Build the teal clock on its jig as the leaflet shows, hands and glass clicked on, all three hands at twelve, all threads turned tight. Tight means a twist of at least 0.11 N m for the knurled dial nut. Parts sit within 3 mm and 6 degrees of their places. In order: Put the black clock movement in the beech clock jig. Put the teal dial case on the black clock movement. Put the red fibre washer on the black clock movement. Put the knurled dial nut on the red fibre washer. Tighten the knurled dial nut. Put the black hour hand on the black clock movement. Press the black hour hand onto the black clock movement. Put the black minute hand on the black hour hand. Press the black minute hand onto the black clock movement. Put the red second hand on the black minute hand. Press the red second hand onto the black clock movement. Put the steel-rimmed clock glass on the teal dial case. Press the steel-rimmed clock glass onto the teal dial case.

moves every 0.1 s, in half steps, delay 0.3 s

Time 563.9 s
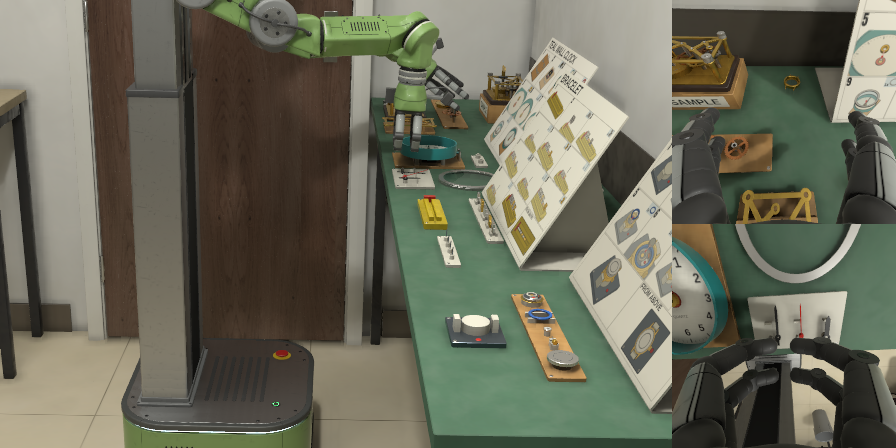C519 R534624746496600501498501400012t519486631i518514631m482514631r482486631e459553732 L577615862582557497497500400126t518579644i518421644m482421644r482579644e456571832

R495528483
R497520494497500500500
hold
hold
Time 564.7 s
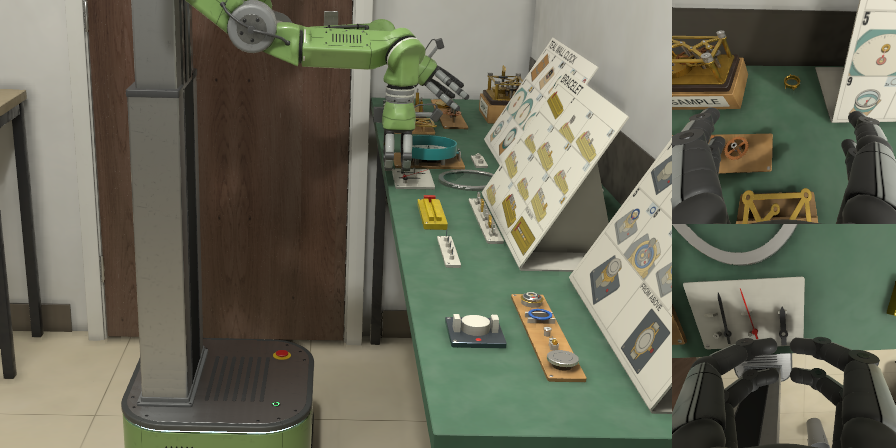C519 R530630735500600500499500400012t519486631i518514631m482514631r482486631e454556731 L577615862582557497497500400126t518579644i518421644m482421644r482579644e456571832

hold
hold
R500512500500498500500
R504524499501496499500
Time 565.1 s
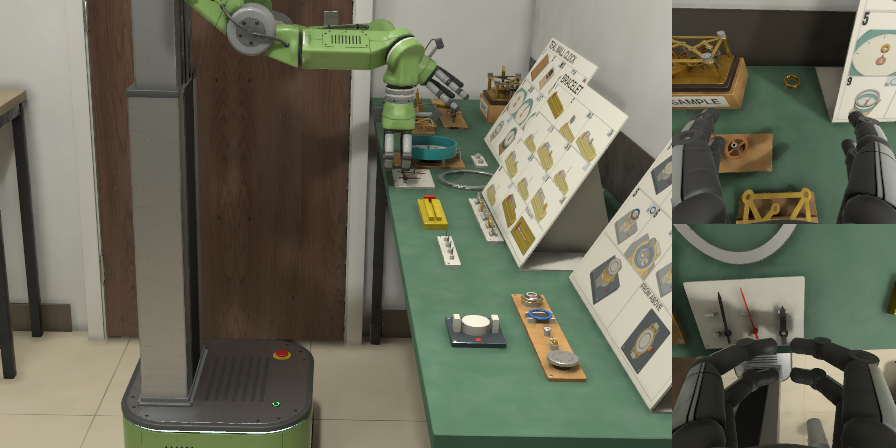C519 R530630735500600500499500400012t519486631i518514631m482514631r482486631e454557731 L577615862582557497497500400126t518579644i518421644m482421644r482579644e456571832

R503526500
R500520500
hold
R499502499
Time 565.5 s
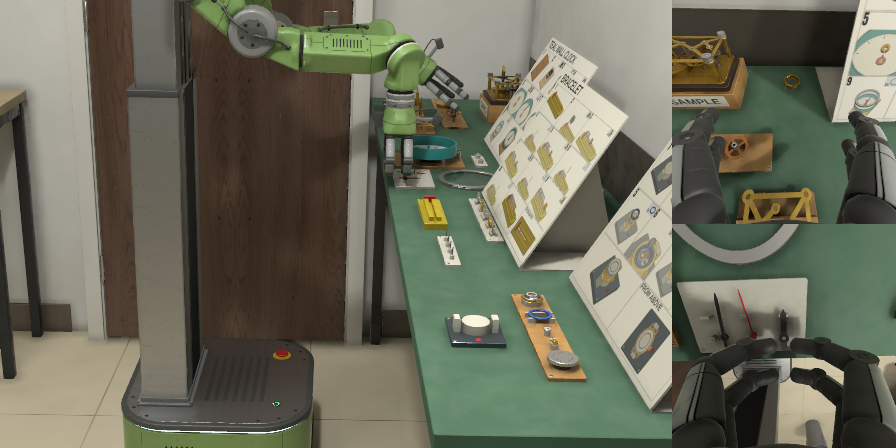C519 R531634735500600501501501400012t519486631i518514631m482514631r482486631e455559731 L577615862582557497497500400126t518579644i518421644m482421644r482579644e456571832

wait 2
Rt500502500i500497500m500497500r500503500
Rt500505500i500495500m500495500r500505500
Ri500495500m500495500r500505500
Rt500504500i500495500m500494500r500506500
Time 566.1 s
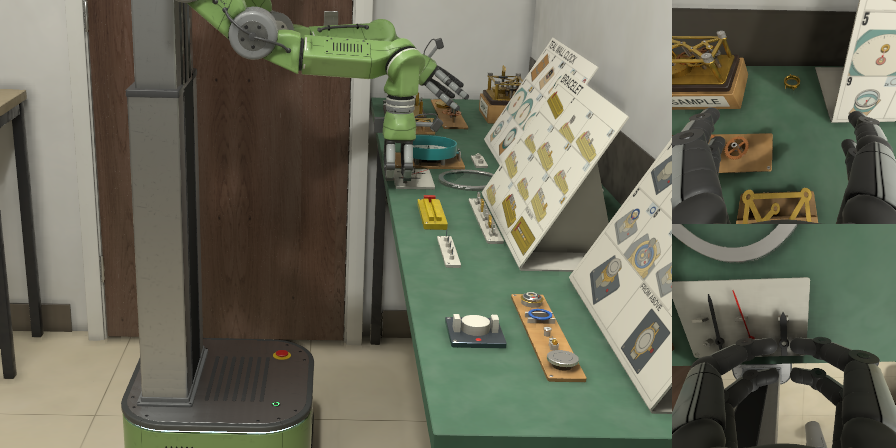C519 R531635735500600501501501400012t519486631i518514631m482514631r482486631e455559731 L577615862582557497497500400126t518579644i518421644m482421644r482579644e456571832

Rt500499500i500499500m500494500r500506500
Rt500500499i500498499m500499499r500501499
Rt500502498i500495497m500497497r500503497
Rt500503498i500494496m500496496r500504496
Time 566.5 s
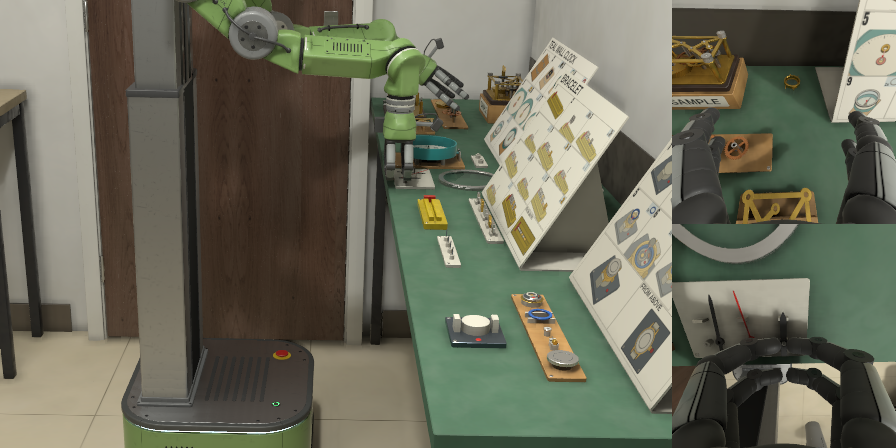C519 R531635735500600500501500400005t519490631i518511632m482508631r482492631e455559731 L577615862582557497497500400126t518579644i518421644m482421644r482579644e456571832

Rt500504498i500493496
hold
Ri500493497
hold
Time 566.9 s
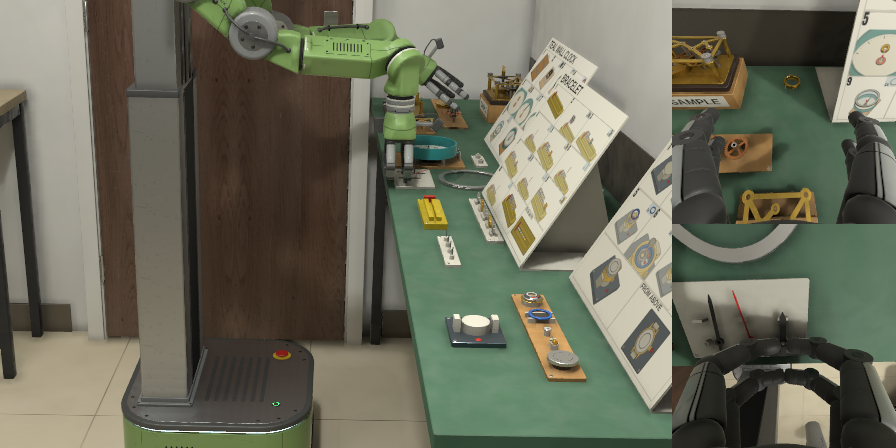C519 R531635735500600501501501400005t519489631i518510631m482506629r482494629e455559731 L577615862582557497497500400126t518579644i518421644m482421644r482579644e456571832

hold
hold
R498472504
R503448511
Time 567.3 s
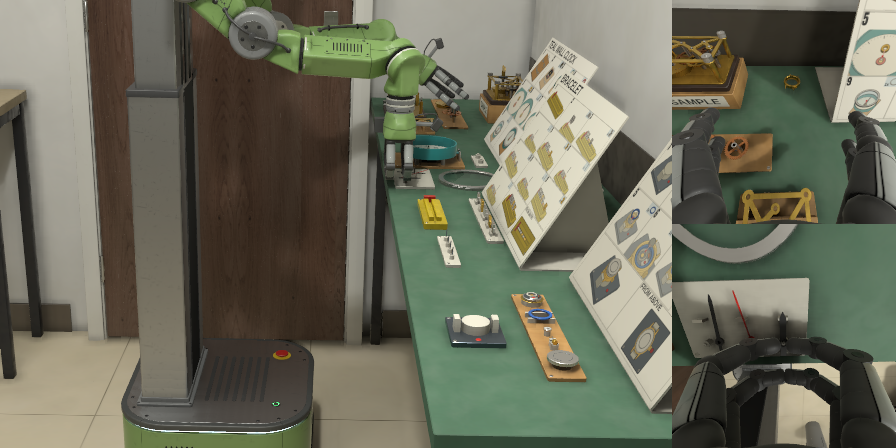C519 R531635735500600501501501400005t519490631i518510631m482506629r482494629e455559731 L577615862582557497497500400126t518579644i518421644m482421644r482579644e456571832

R511442537
R520452567
R528470590499498501500
R532488600
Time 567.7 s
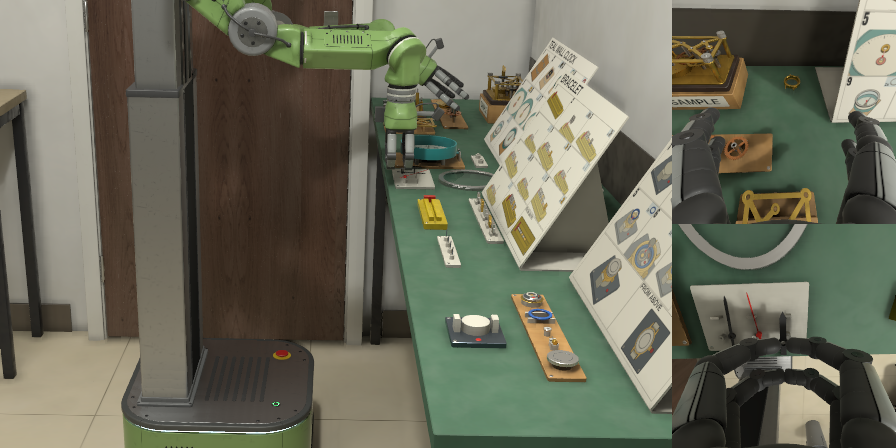C519 R532627738501600501501501400004t519490631i518510632m482506629r482494629e455556731 L577615862582557497497500400126t518579644i518421644m482421644r482579644e456571832

R533496604
R532498602
R528498595
R525500587
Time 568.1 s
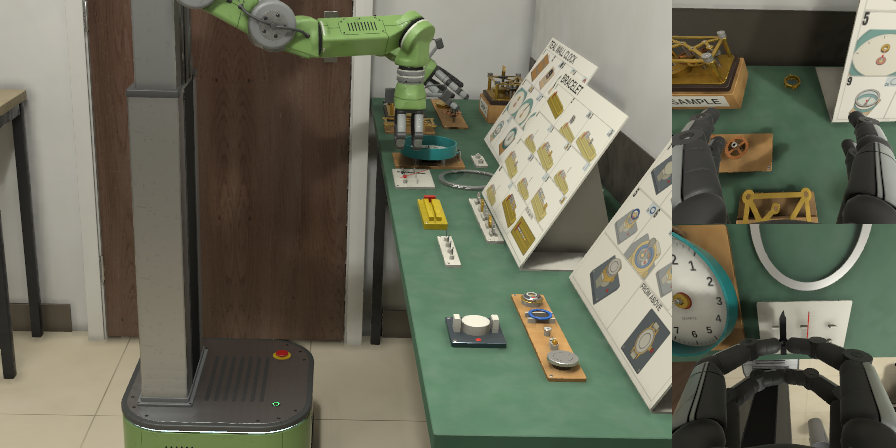C519 R539623758500600499501499400004t519490631i518510632m482506629r482494629e466554736 L577615862582557497497500400126t518579644i518421644m482421644r482579644e456571832

R524502574
R519504560
R512512541
R507518521
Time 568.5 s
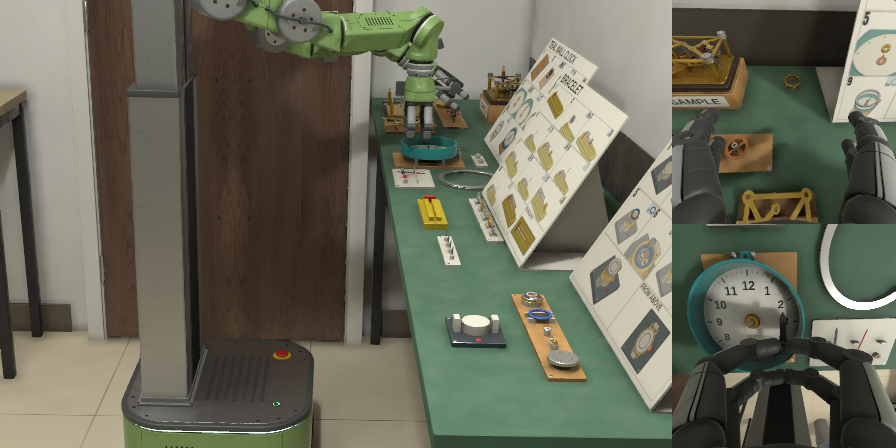C519 R545624777500600499502499400004t519490631i518510632m482506629r482494629e476552744 L577615863582557497497500400126t518579644i518421644m482421644r482579644e456571832

R501514507e504514504 Le501498501
hold
hold
hold
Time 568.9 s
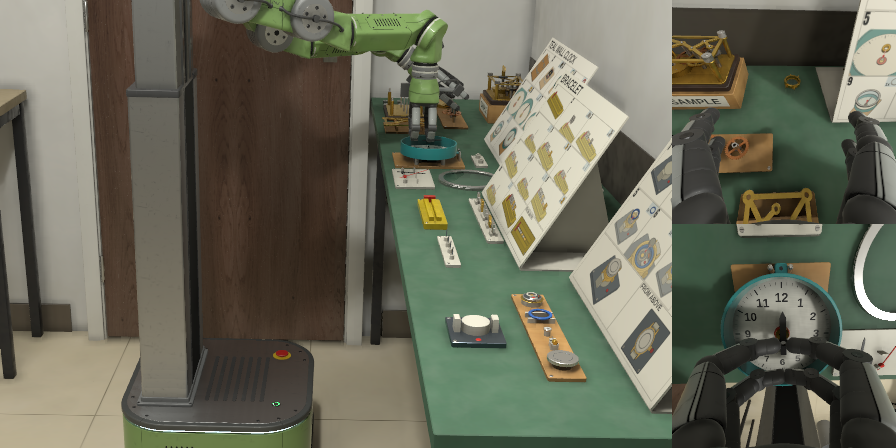C519 R547627783500600499501500400004t519490631i518510632m482506629r482494629e480553747 L577615863582557497497500400126t518579644i518421644m482421644r482579644e456571832

hold
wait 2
R499500499
R499504499
R497508500
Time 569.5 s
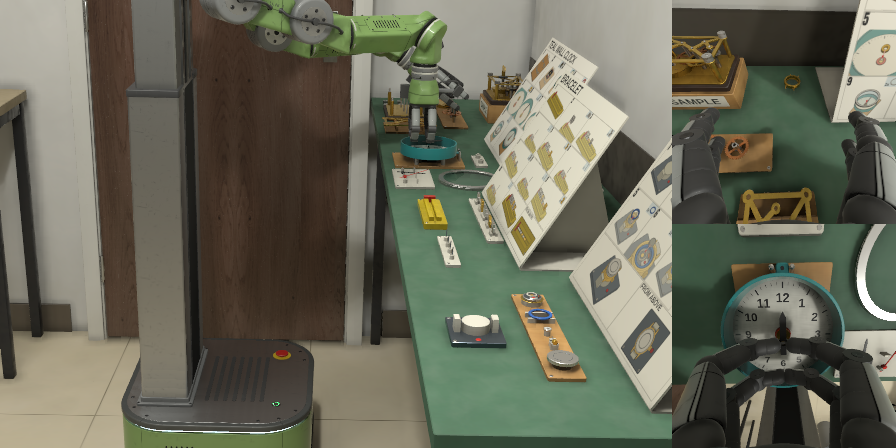C519 R547627783500600500501500400004t519490631i518510632m482506629r482494629e480553747 L577615863582557497497500400126t518579644i518421644m482421644r482579644e456571832

R497510500
R499508499
R499508499
R499508499
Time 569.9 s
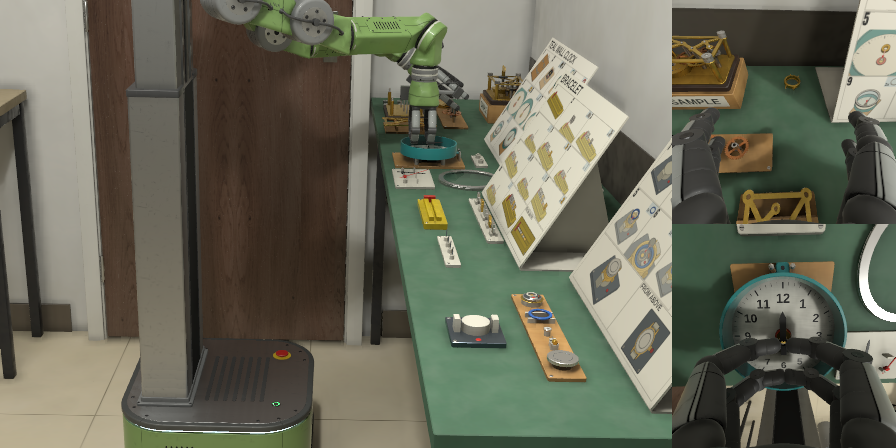C519 R547629783500600500501500400004t519490631i518510632m482506629r482494629e480554747 L577615863582557497497500400126t518579644i518421644m482421644r482579644e456571832

R499508499
R497506497
hold
hold
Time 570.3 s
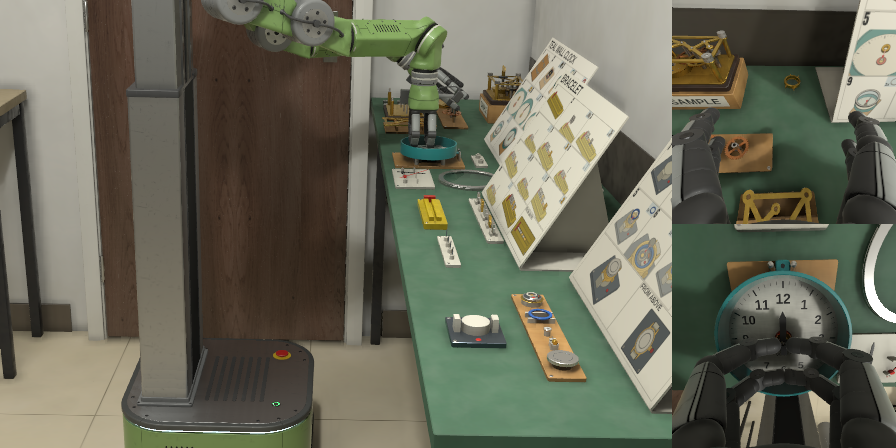C519 R547630783500600500501500400004t519490631i518510631m482506629r482494629e480554747 L577615863582557497497500400126t518579644i518421644m482421644r482579644e456571832

hold
Rt500503498i500495497m500497499r500503499
Rt500501500i500498499m500499500r500501500
Rt500499500i500501500m500501500r500499500
Rt500498500i500502500m500501500r500499500
Rt500497500i500503500m500502499r500498499
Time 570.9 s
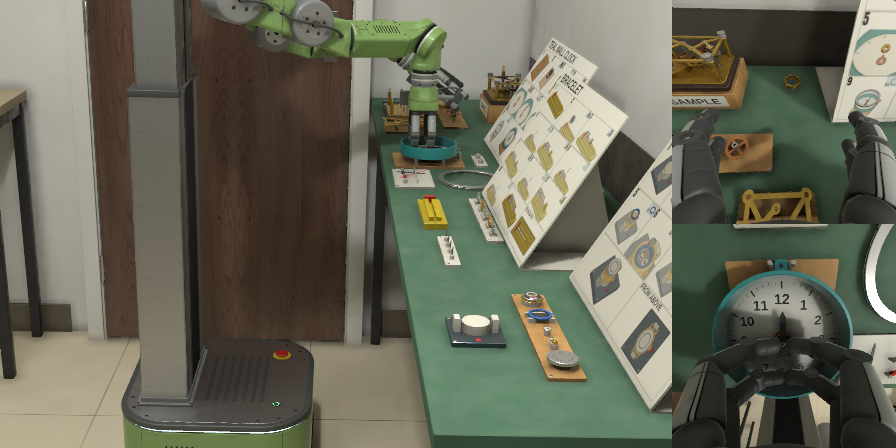C519 R547631783500600500501500400004t519490631i518510631m482506630r482494630e480555747 L577615863582557497497500400126t518579644i518421644m482421644r482579644e456571832

Rt500497500i500503500m500503499r500497499
Rt500497500i500503500m500505500r500495500
Rt500499500m500505501r500495501
hold
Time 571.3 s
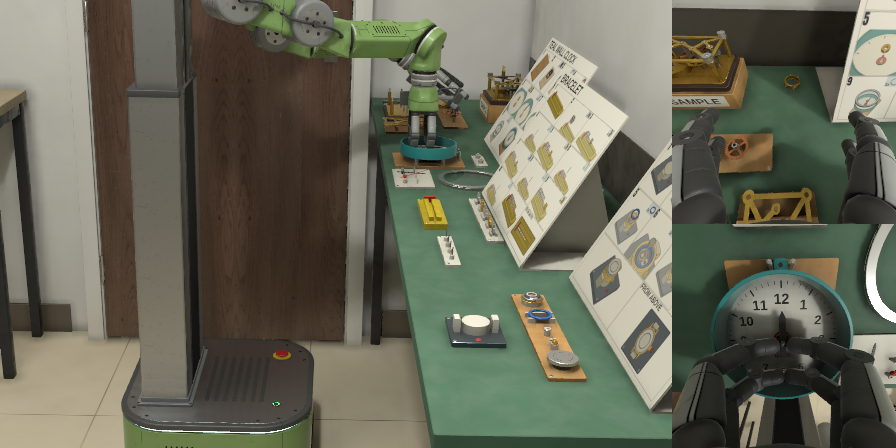C519 R547631783500600500501500400010t519487631i518512631m482508629r482492629e480555747 L577615863582557497497500400126t518579644i518421644m482421644r482579644e456571832

Ri500500499
R500498500
R511498500501502501500m500501501r500499501
R521498499
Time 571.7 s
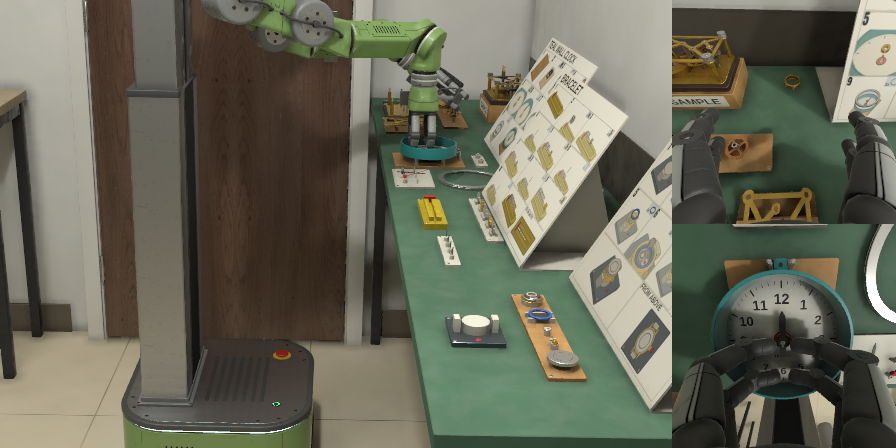C519 R547631783500600500501500400012t519486631i518514631m482513630r482487630e480555747 L577615863582557497497500400126t518579644i518421644m482421644r482579644e456571832

R527498499
R526500498
R516498499
hold
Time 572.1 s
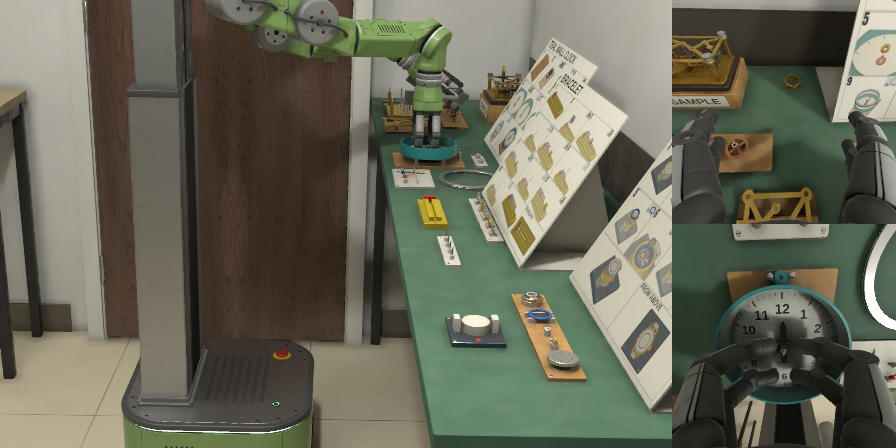C519 R551631783499600500501500400012t519486631i518514630m482514631r482486631e484554748 L577615863582557497497500400126t518579644i518421644m482421644r482579644e456571832

hold
Rt500506500i500495500m500495500r500505500
R499498499
Rm500495500r500505500
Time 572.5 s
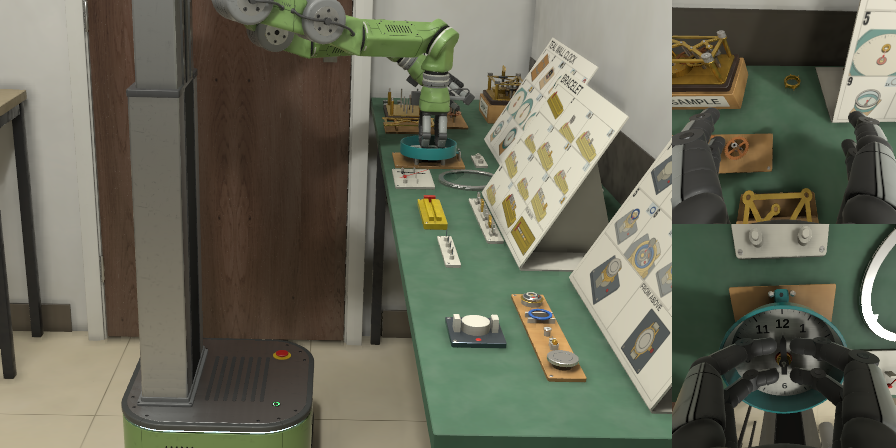C519 R553631783499600500501500400012t519486631i518514630m482514631r482486631e486553749 L577615863582557497497500400126t518579644i518421644m482421644r482579644e455571832

Rt500504500i500495500m500495500r500505500
Rt500504500i500495500m500495500r500505500
Rt500499500i500499500m500499500r500501500
Rt500501498i500496497m500496497r500504497
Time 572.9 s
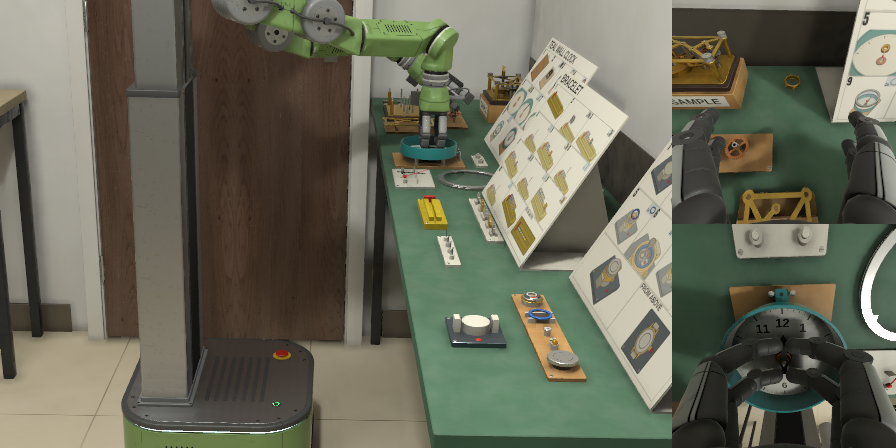C519 R553631783499600500501500400001t519492631i518509631m482508631r482492631e486553749 L577615863582557497497500400126t518579644i518421644m482421644r482579644e456571832

Rt500502496i500494495m500494495r500506495
Rt500503497i500495496m500495496
Rr500505497
Ri500496498
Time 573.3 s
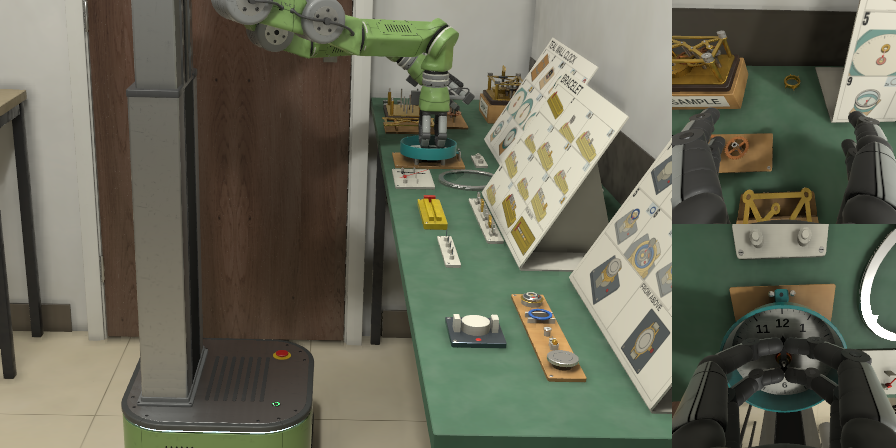C519 R553631783499600500501500400001t519492631i518508631m482508631r482492631e486553749 L577615863582557497497500400126t518579644i518421644m482421644r482579644e456571832

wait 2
R499502499
R499506499
R499510499
R496512498500502500500t500502499
R496514498
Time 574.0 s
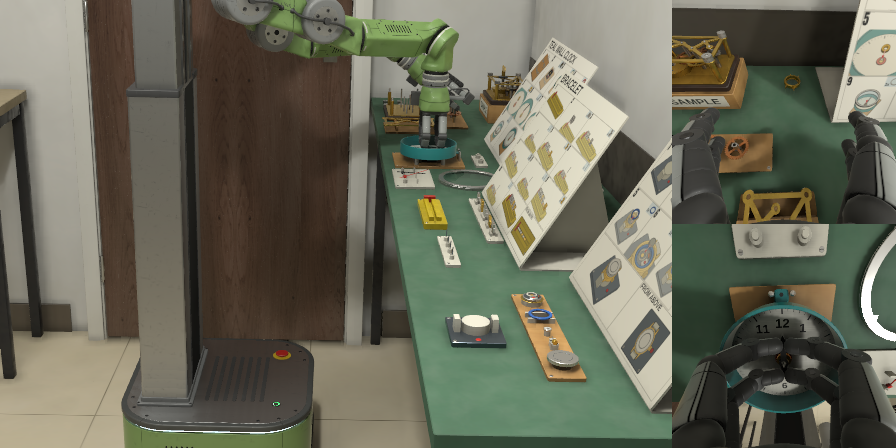C519 R553631783499600500501500400000t519492630i518508630m482508630r482492631e486553749 L577615863582557497497500400126t518579644i518421644m482421644r482579644e455571832

R497516497
R497516497
hold
R496506498
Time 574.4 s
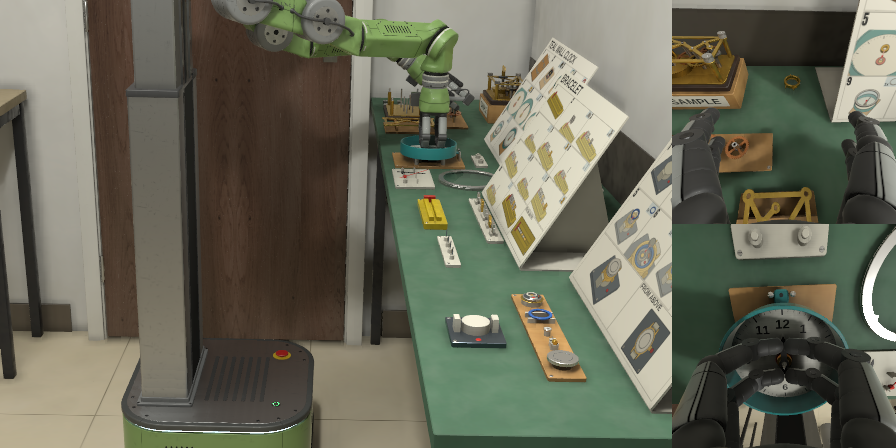C519 R553631783500600501500501400000t519492630i518508630m482508629r482492629e486553749 L576615862582557497497500400126t518579644i518421644m482421644r482579644e456571832

R496498498i500497499m500496499r500504499
Rt500501499i500499499m500498499r500501499
R496498498t500499500i500501500m500500499r500500499
R496498498t500498500m500502500r500498500
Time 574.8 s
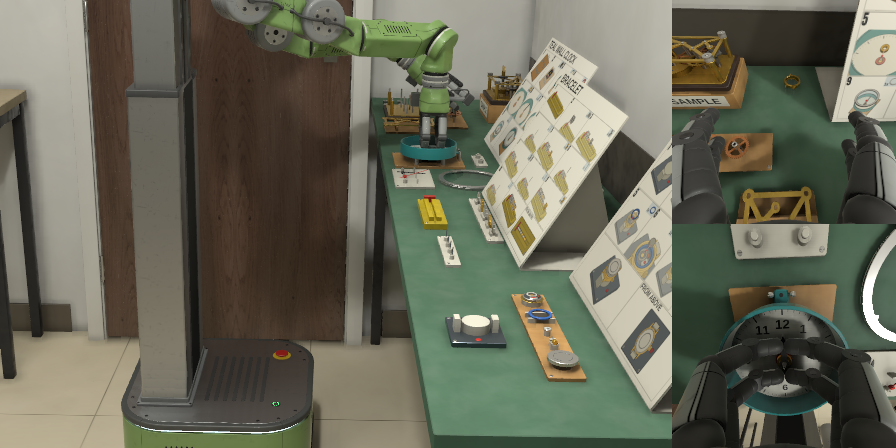C519 R553631783499600500500500400000t519492630i518508630m482508630r482492630e486553749 L577615863582557497497500400126t518579644i518421644m482421644r482579644e456571832

Rt500497500i500503500m500503500r500498500
Rt500497500i500504500m500504500r500496500
R499498499t500497500r500496500
Ri500503500m500502500r500496500
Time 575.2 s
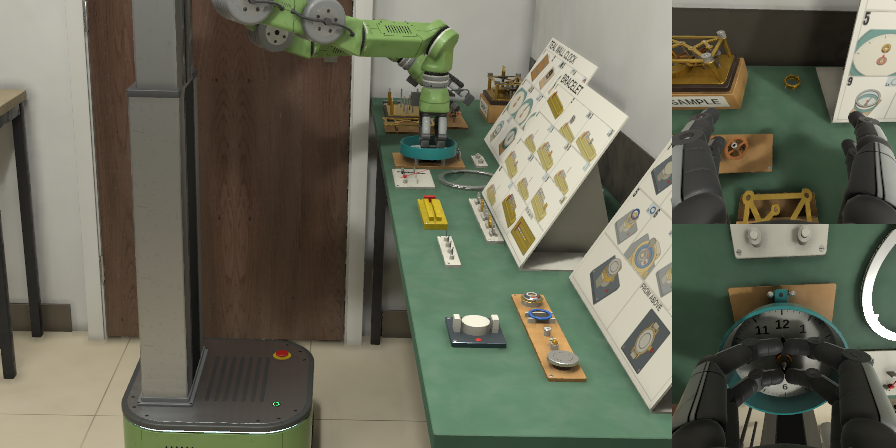C519 R553631783499600500500500400002t519490630i518509630m482509630r482491630e486553749 L577615863582557497497500400126t518579644i518421644m482421644r482579644e455571832

Rt500498501i500502501m500502501
Ri500502501r500498501
hold
hold
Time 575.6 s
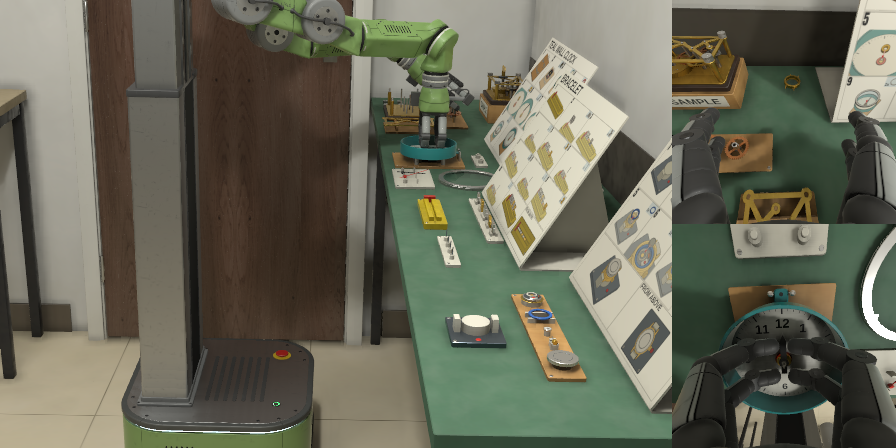C519 R553631783499600500500500400008t519488630i518512630m482512630r482487630e486553749 L577615863582557497497500400126t518579644i518421644m482421644r482579644e456571832

Rm500501500
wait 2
R493474493e493484496 Le501490501
R485454481
R465458458
R442480431498498504500
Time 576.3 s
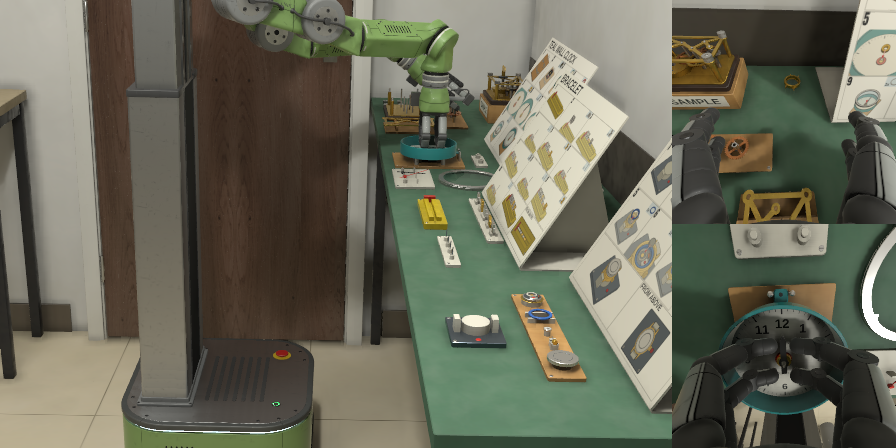C519 R553627783500600501500501400011t519486631i518514631m482514630r482486631e485552748 L577615863582557497497500400126t518579644i518421644m482421644r482579644e456570832

R431490417500498506500
R428498414500500506500
R432504418500500506500
R439508425
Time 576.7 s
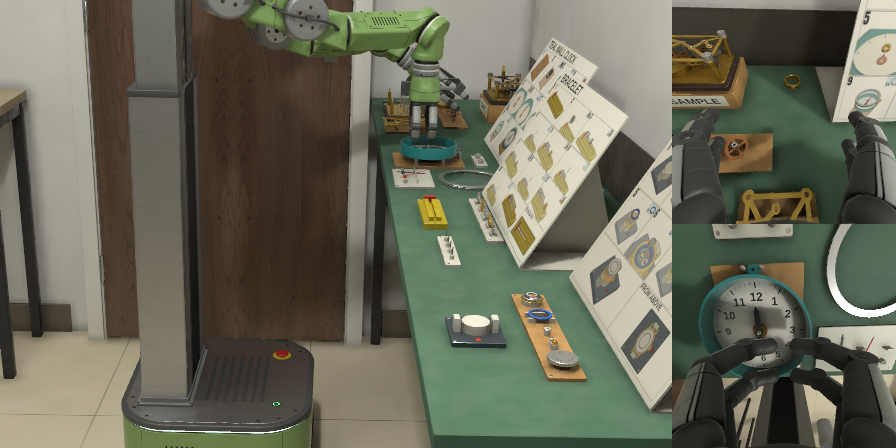C519 R543623771498600501501501400011t519486631i518514631m482514630r482486631e473552741 L577615863582557497496500400126t518579644i518421644m482421644r482579644e456570832

R450518440498500504500
R463528455498500504500
R478536474
R489534488
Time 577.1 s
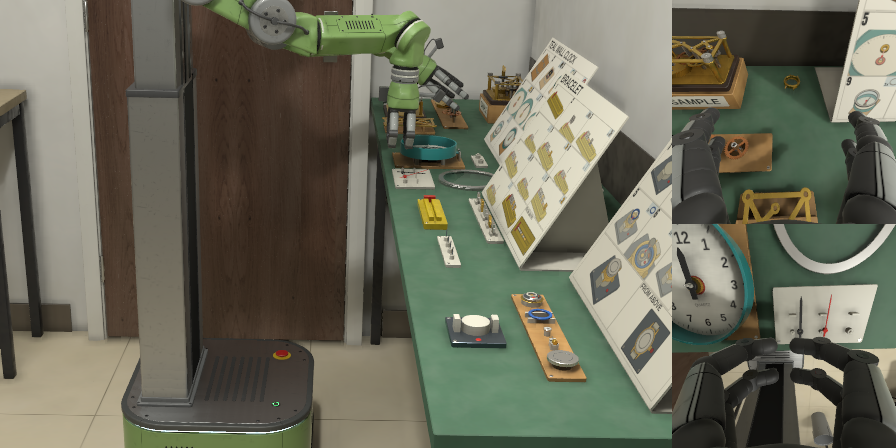C519 R529626755495600501501501400011t519486631i518514631m482514630r482486631e460552733 L577615862582557497497500400126t518579644i518421644m482421644r482579644e456570832

R497520497
hold
R497500500
hold
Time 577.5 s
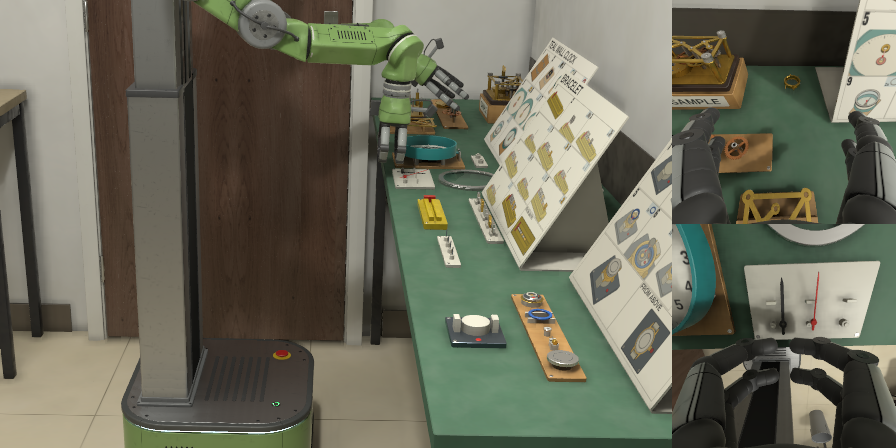C519 R528632752494600501501501400011t519486631i518514631m482514630r482486631e458554733 L577615862582557497497500400126t518579644i518421644m482421644r482579644e456570832

hold
hold
hold
R500512500
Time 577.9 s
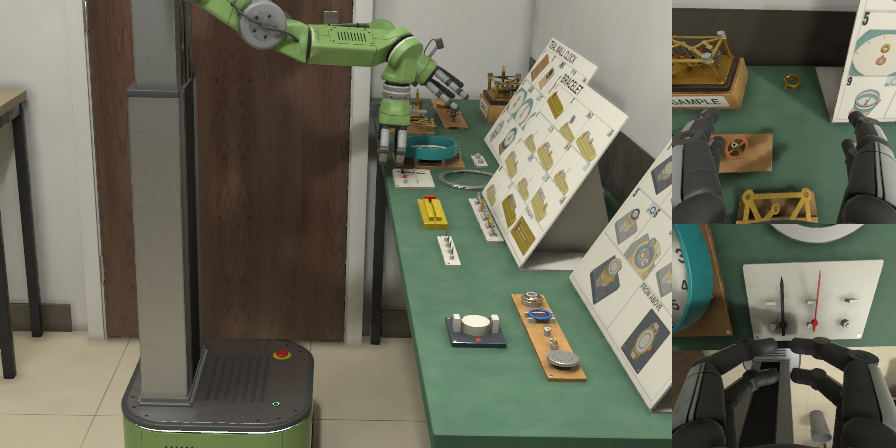C519 R528632753494600500501500400011t519486631i518514631m482514630r482486631e458554733 L577615862582557497497500400126t518579644i518421644m482421644r482579644e456570832

R500526500500498500500
R499528499
R499520499
hold
hold
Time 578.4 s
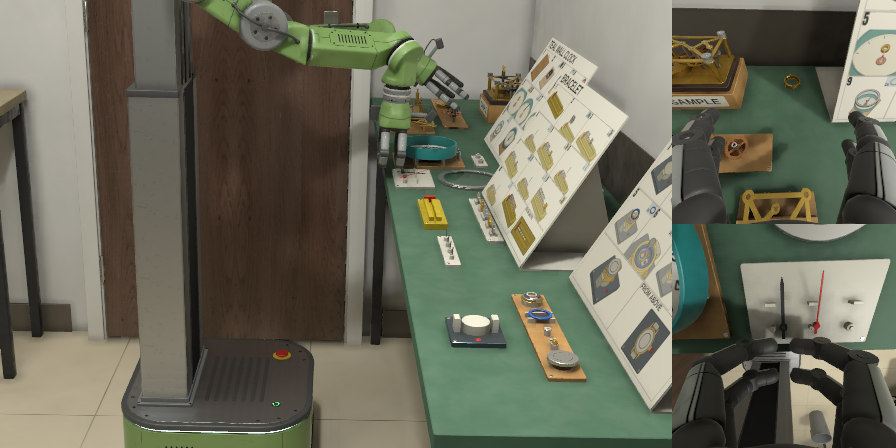C519 R528636753494600500502500400011t519486631i518514631m482514630r482486631e459556733 L577615862582557497497500400126t518579644i518421644m482421644r482579644e456570832

Rt499499500
Rt499503500i500497500m500497500r500503500
Rt500505500i500495500m500495500r500505500
Rr500505500
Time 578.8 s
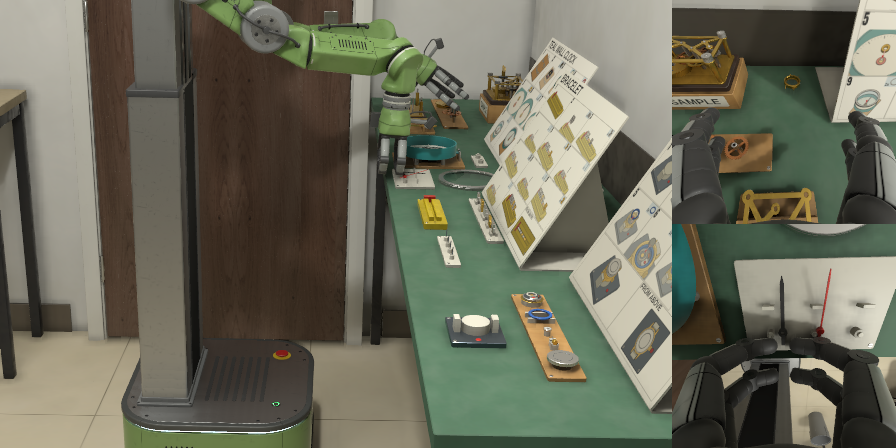C519 R528637752494600500502500400011t519486630i518514631m482514630r482486631e459556733 L577615862582557497497500400126t518579644i518421644m482421644r482579644e456570832

Rt500504500i500495500m500495500r500505500
R497500500t500503500i500495500m500495500r500505500
Rt500503500i500495500m500495500r500505500
Rt500504500
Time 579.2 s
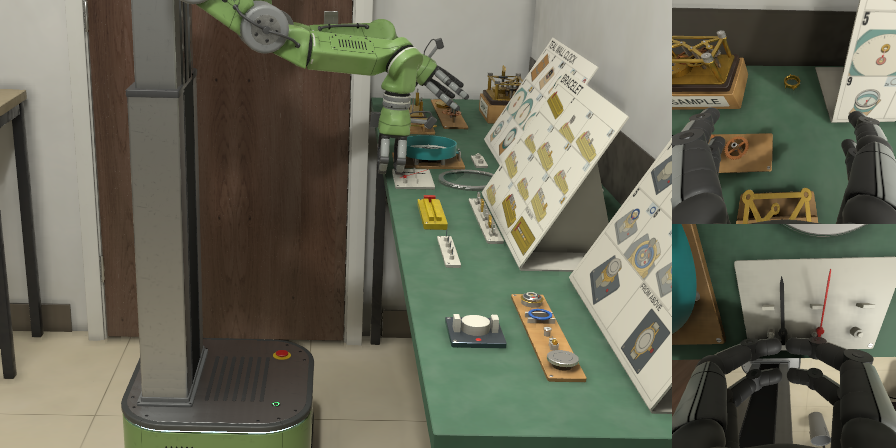C519 R528637752494600500502500400002t519491630i518509631m482509631r482491631e459556733 L577615862582557497497500400126t518579644i518421644m482421644r482579644e456570832

Rt500501499i500497498m500497498r500503498
Rt500502497i500495496m500495496r500505496
Ri500494495
Rt500505497i500493496m500494497r500506497
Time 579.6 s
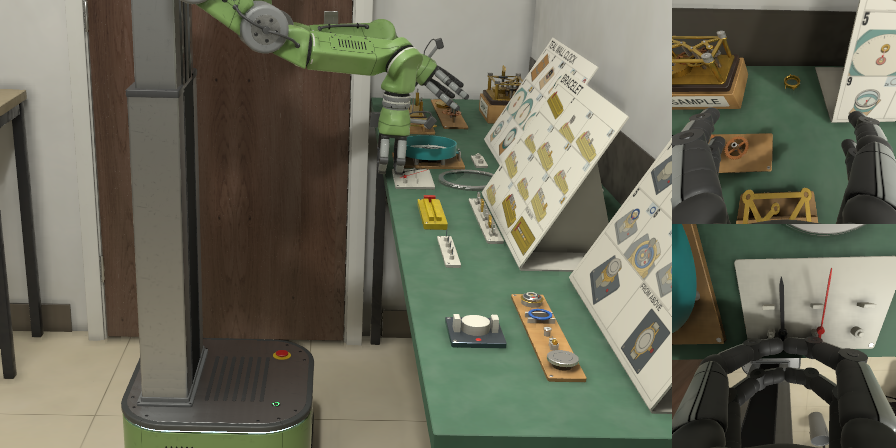C519 R528637753494600500502500400000t518493632i518507632m482507631r482494632e459556733 L577615862582557497497500400126t518579644i518421644m482421644r482579644e456570832

Rt500505498i500494497
hold
hold
R496500498
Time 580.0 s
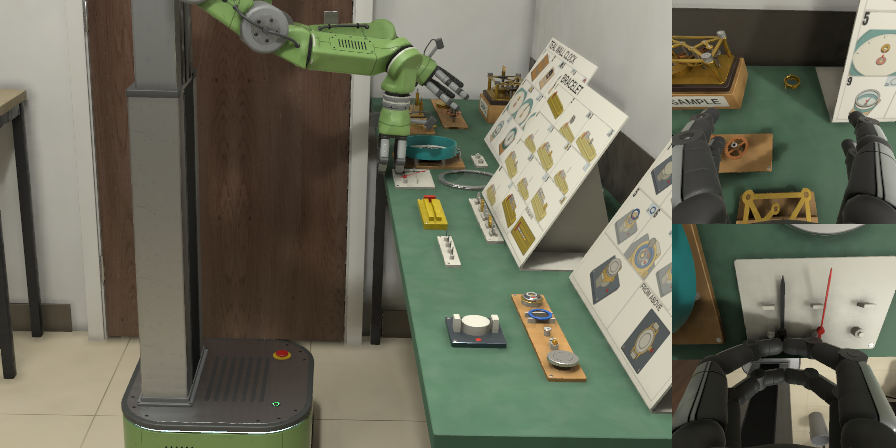C519 R528637753494600500502500400000t518493630i518506631m482506630r482494630e459556733 L577615862582557497497500400126t518579644i518421644m482421644r482579644e456570832

R492498500
R489498500
R487498498
R487498498
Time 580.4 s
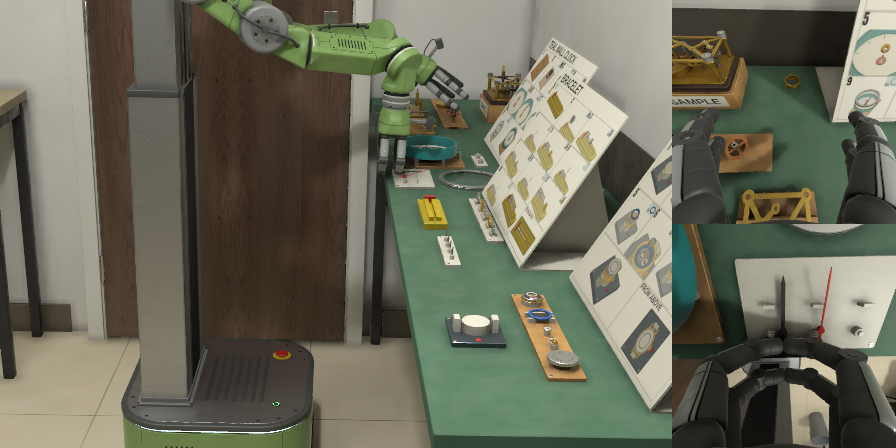C519 R527637753494600500502500400000t518493631i518506631m482506630r482494631e458556733 L577615862582557497497500400126t518579644i518421644m482421644r482579644e456570832

R489500500
R489500500
R490498498
hold
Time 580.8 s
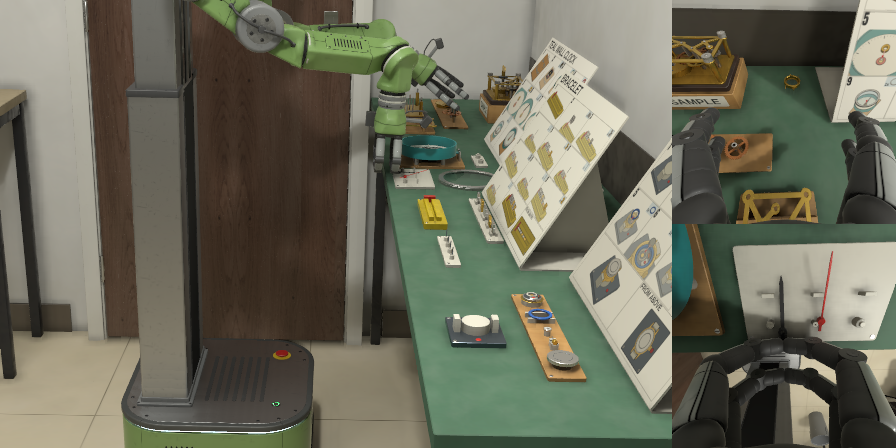C519 R525637753494600500502500400000t518493631i518506631m482506630r482494631e456556732 L577615862582557497497500400126t518579644i518421644m482421644r482579644e456570832

hold
hold
hold
Rt500502499i500495498m500496498r500505498
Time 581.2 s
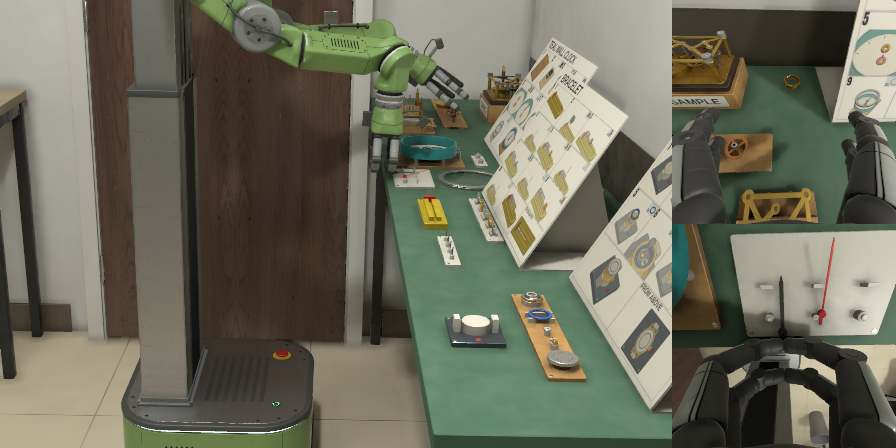C519 R524637752494600500502500400000t518493631i518506631m482506630r482494631e455556732 L577615862582557497497500400126t518579644i518421644m482421644r482579644e456570832

Rt500501499i500498499m500498499r500502499
Rt500499500i500501500m500501500r500499500
Ri500502500m500501500
Rt500498500i500503500m500502500r500498500
Rt500496500i500504500m500503500r500496500
Rt500494500i500507500m500506500r500493500
hold
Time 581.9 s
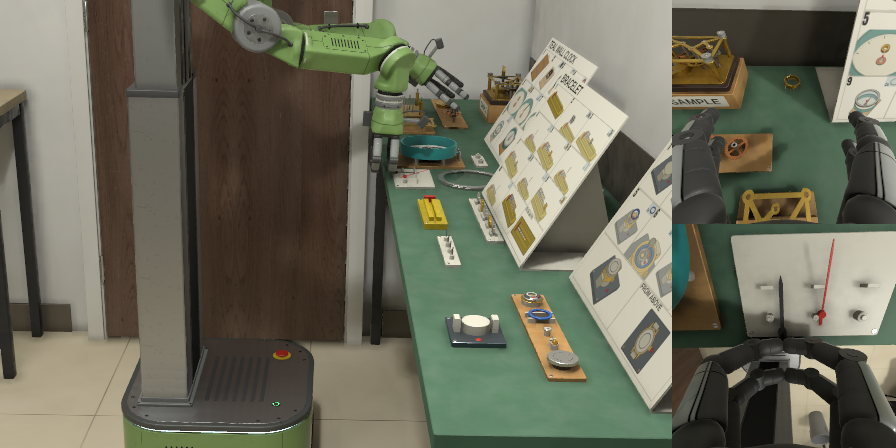C519 R524637752494600500502500400000t518492631i518507631m482507631r482493631e455556732 L577615862582557497497500400126t518579644i518421644m482421644r482579644e456570832

hold
hold
hold
hold
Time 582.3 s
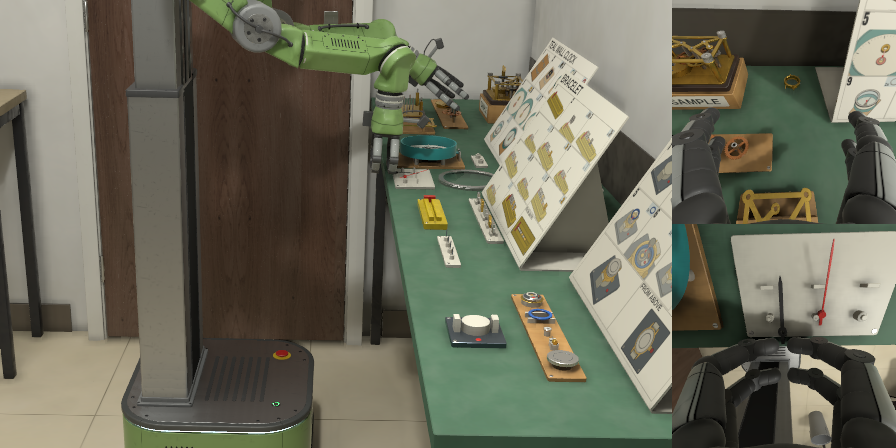C519 R524637752494600500502500400010t518487631i518513631m482513631r482487631e455556732 L577615862582557497497500400126t518579644i518421644m482421644r482579644e456570832

hold
R503486500
R508474500
R511472500
R511480500e510500502
R508488500e507502502
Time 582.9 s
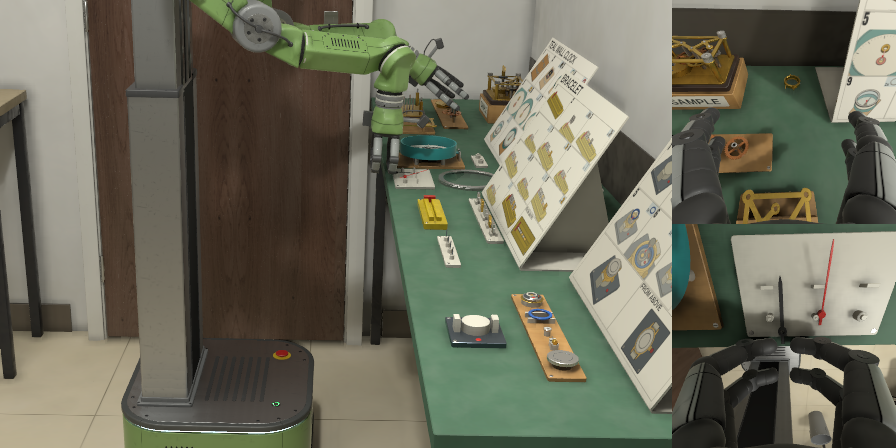C519 R524635752494600500502500400012t518486631i518514631m482514631r482486631e456555732 L577615862582557497497500400126t518579644i518421644m482421644r482579644e456570832

Re504502502
hold
hold
hold
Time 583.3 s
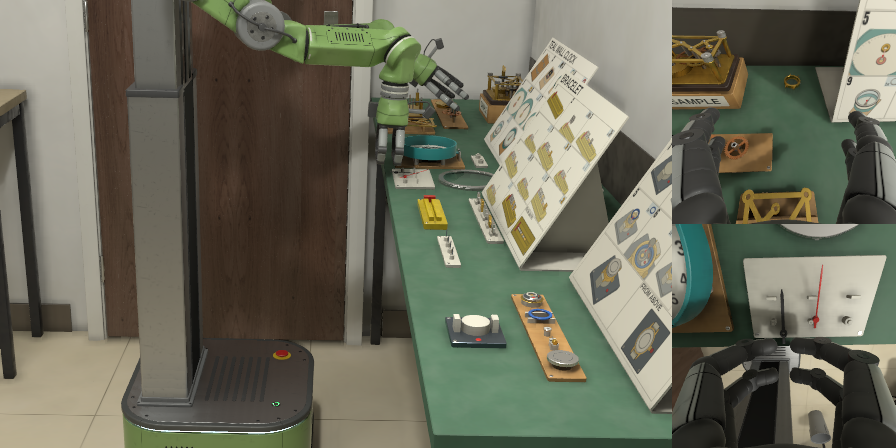C519 R527631753494600500502500400012t518486631i518514631m482514631r482486631e457555732 L577615862582557497497500400126t518579644i518421644m482421644r482579644e456570832

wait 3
R499514499499500499500
R499526499499498499500
R499528499
R500520500
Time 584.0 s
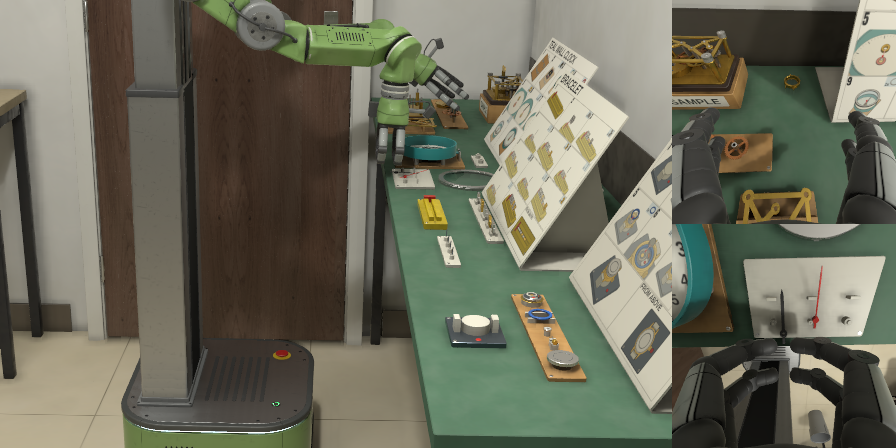C519 R527632753494600500502500400012t518486631i518514631m482514631r482486631e457555732 L577615862582557497497500400126t518579644i518421644m482421644r482579644e456570832

R499510499
hold
hold
hold
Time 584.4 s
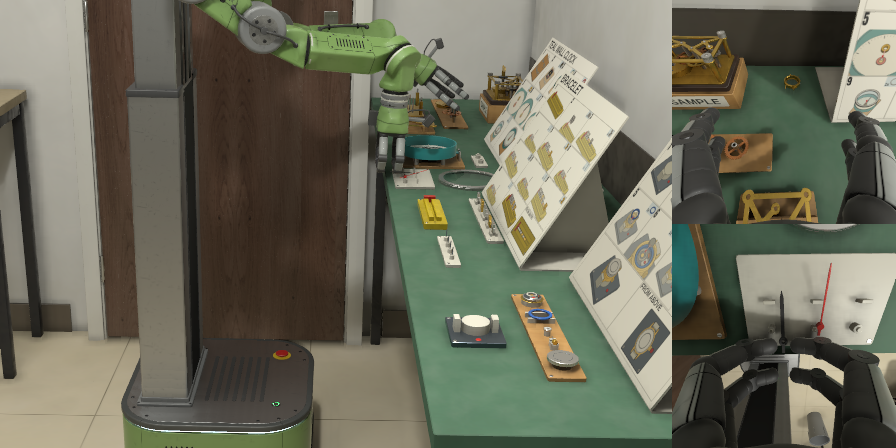C519 R527637753495600500502500400012t518486631i518514631m482514631r482486631e458557733 L577615862582557497497500400126t518579644i518421644m482421644r482579644e456570832

Rt500506500i500494500m500495500r500506500
hold
Rm500494500
Rt500504499i500494499m500494499r500506499
Rt500499499i500498498m500499499r500502499
